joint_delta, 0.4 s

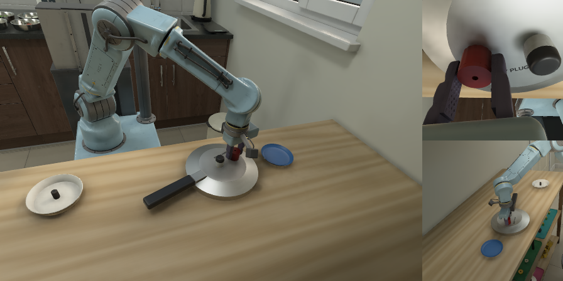R joints -23 33 31 91 -38 72 -155, 442 369 54, 0 0 -100, 25 -97 0, 32. Torso joints 358. Camera 880 90 509, -70 34 -63, 35 93 10

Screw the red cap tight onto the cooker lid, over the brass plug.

R489496483505513492576469
